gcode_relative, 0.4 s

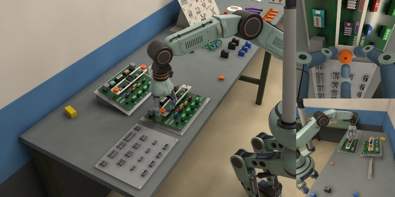R 222 595 69, -1 0 -100, -99 10 1, 33, tips 0 -24 146, 21 13 146, -21 12 147. Base. Camera -500 1229 820, 64 -50 -59, -65 -76 -6

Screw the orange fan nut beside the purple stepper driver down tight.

G91 G1 X0.0 Y0.0 Z0.0 A0.1 B-0.4 C50.0 S32.9
